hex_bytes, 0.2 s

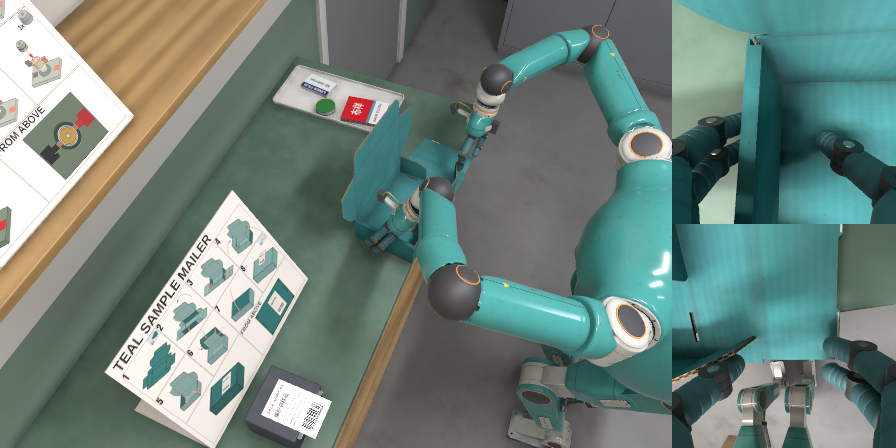R 296 1160 1004, -17 97 -15, 51 21 83, 60, tips 0 -39 146, 12 38 147, -12 38 147. L 60 1173 774, -49 86 13, 52 16 84, 49, tips 0 34 145, 12 -33 147, -12 -33 147. Base. Camera 1199, -3 82 57, 100 4 0

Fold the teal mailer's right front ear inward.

94F72187284D86C80C862800800800800800800800800800800800800800800800875800800800800800800800800800800800800
